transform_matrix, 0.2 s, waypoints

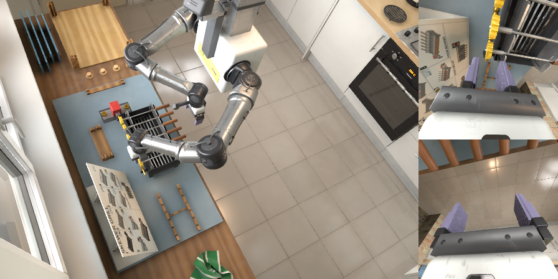R 211 135 1052, 0 0 -100, 0 -100 0, 94. L 535 243 1039, 0 0 -100, -100 0 0, 35. Base. Camera 757 857 2454, -34 -35 -87, -87 46 16
right matrix: 1.000 -0.004 0.001 0.211 -0.004 -1.000 0.002 0.135 0.001 -0.002 -1.000 1.052; gripper: 0.094
left matrix: -0.003 -1.000 -0.001 0.535 -1.000 0.003 -0.003 0.243 0.003 0.001 -1.000 1.039; gripper: 0.035
base: 0.000 0.000 0.000

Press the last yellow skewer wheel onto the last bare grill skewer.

right matrix: 1.000 -0.003 0.002 0.210 -0.003 -1.000 0.006 0.135 0.002 -0.006 -1.000 1.053
left matrix: -0.003 -1.000 -0.004 0.538 -1.000 0.003 -0.003 0.248 0.003 0.004 -1.000 1.079; gripper: 0.070
